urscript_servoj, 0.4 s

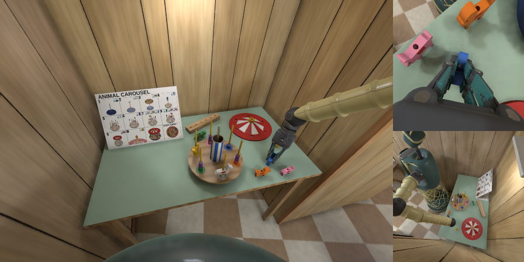R joints 131 40 13 105 -38 -49 55, 644 -360 33, -24 21 -95, 65 76 0, 15. Torso joints 580. Base. Head 3 43. Camera 133 3 674, 73 3 -68, 5 -100 0
servoj([2.2801, 0.6909, 0.2227, 1.8406, -0.6650, -0.8521, 0.9582])
rq_move(220)
set_torso([0.580])
set_base([0.000, 0.000, 0.0000])
set_head([0.0468, 0.7491])

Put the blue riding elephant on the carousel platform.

servoj([2.3364, 0.6891, 0.2271, 1.8497, -0.6651, -0.9178, 0.9110])
rq_move(255)
set_base([0.000, 0.000, -0.0002])
set_head([0.0484, 0.7496])
